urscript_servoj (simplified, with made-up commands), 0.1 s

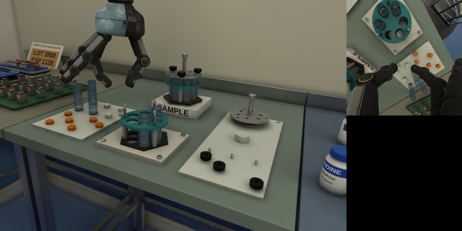R joints 17 70 -8 116 110 10 105, 484 -197 128, -3 5 -100, -57 82 6, 33, tips 0 -29 176, 30 123 159, 0 27 178, -30 124 157. Torso joints 954. Camera -119 -462 295, 91 18 -37, 21 -98 4
servoj([0.3054, 1.2254, -0.1473, 2.0262, 1.9117, 0.1808, 1.8261])
rq_move(200)
set_thumb([0.000, -0.029, 0.176])
set_index([0.030, 0.123, 0.159])
set_middle([0.000, 0.027, 0.178])
set_ring([-0.030, 0.124, 0.157])
set_torso([0.954])

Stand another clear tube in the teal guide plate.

servoj([0.1993, 1.2316, -0.1346, 2.0188, 1.9322, 0.1701, 1.8130])
rq_move(199)
set_thumb([0.000, -0.030, 0.176])
set_index([0.030, 0.125, 0.157])
